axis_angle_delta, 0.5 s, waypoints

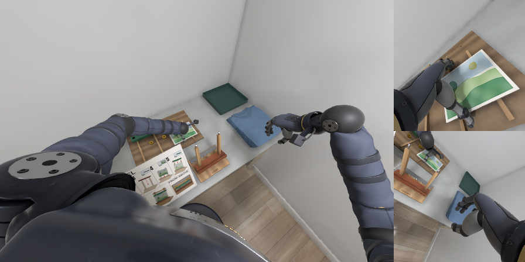R 500 -159 1139, 5 -16 -99, 64 76 -9, 34, tips 15 22 124, 24 71 125, 6 72 125, -10 40 66, -22 39 60. L 558 335 808, 0 0 -100, -60 -80 0, 96, tips 15 31 111, 21 -125 111, 4 -125 112, -13 -126 109, -30 -121 88. Base. Head 22 55. Camera 117 27 1586, 53 22 -82, 38 -93 0

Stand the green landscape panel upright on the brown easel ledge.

right position: 0.0 0.0 0.0; gripper: 3.4; thumb: 0.0 0.0 0.0; index: 0.0 0.0 0.0; middle: 0.0 0.0 0.0; ring: 0.0 0.0 0.1; little: 0.0 0.0 0.0
left position: 0.0 0.0 -0.9; rotation: 0.28 -0.90 0.33 0.1; thumb: 0.0 -0.8 0.6; index: 0.0 1.1 0.7; middle: 0.0 0.7 0.6; ring: 0.0 1.2 0.9; little: 0.2 1.2 1.1
base: 0.0 0.0 0.0
head: -0.1 0.0
